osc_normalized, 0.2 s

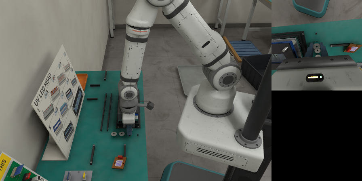R 371 164 839, 0 -1 -100, -37 93 -1, 23. Base. Camera 86 811 1600, 29 -74 -61, -93 -36 -1

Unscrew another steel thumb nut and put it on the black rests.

[-0.004, 0.002, -0.101, 0.000, 0.000, 0.000, 0.99, 0.000, 0.000, 0.000]
